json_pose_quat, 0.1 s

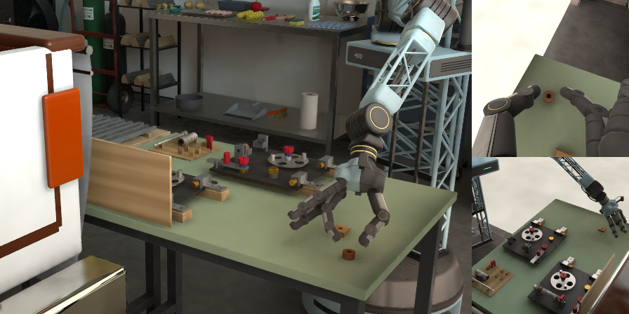R 931 641 55, 58 41 -71, 61 -79 4, 36, tips 0 -31 176, 30 125 157, 0 28 178, -30 125 157. Base. Camera 1964 1552 674, -59 -75 -32, -79 61 2
{"arm": {"position": [0.931, 0.641, 0.055], "rotation": [0.107, -0.871, -0.307, -0.369], "gripper": 0.036, "thumb": [0.000, -0.031, 0.176], "index": [0.030, 0.125, 0.157], "middle": [0.000, 0.028, 0.178], "ring": [-0.030, 0.125, 0.157]}, "base": [0.000, 0.000, 0.000]}

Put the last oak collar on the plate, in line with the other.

{"arm": {"position": [0.931, 0.641, 0.052], "ring": [-0.030, 0.124, 0.157]}}
